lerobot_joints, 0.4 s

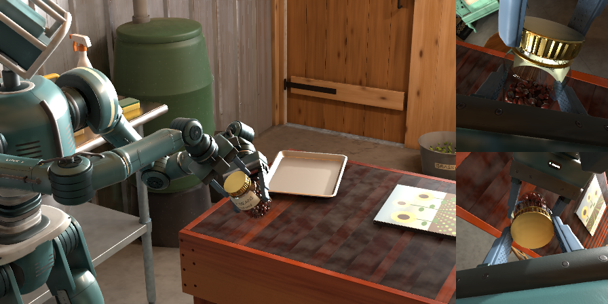R joints 88 -11 -86 69 -103 56 -67, 476 258 156, 25 57 -78, 43 66 62, 63. L joints 13 30 15 105 -106 84 -79, 501 291 93, 54 -65 -54, -83 -29 -48, 73. Torso joints 475. Camera 1330 -1073 903, -50 77 -39, 84 54 -3
{"right_j1.pos": 88.0, "right_j2.pos": -10.8, "right_j3.pos": -85.7, "right_j4.pos": 69.1, "right_j5.pos": -103.5, "right_j6.pos": 56.3, "right_j7.pos": -66.8, "right_grip.pos": 57, "left_j1.pos": 13.4, "left_j2.pos": 30.0, "left_j3.pos": 14.7, "left_j4.pos": 104.5, "left_j5.pos": -105.8, "left_j6.pos": 84.4, "left_j7.pos": -78.7, "left_grip.pos": 67, "t1.pos": 474.8}

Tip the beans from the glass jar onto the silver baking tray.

{"right_j1.pos": 90.4, "right_j2.pos": -10.7, "right_j3.pos": -88.6, "right_j4.pos": 69.1, "right_j5.pos": -99.9, "right_j6.pos": 54.3, "right_j7.pos": -114.7, "right_grip.pos": 48, "left_j1.pos": 13.4, "left_j2.pos": 30.1, "left_j3.pos": 14.9, "left_j4.pos": 104.5, "left_j5.pos": -105.4, "left_j6.pos": 84.5, "left_j7.pos": -78.9, "left_grip.pos": 58, "t1.pos": 474.9}
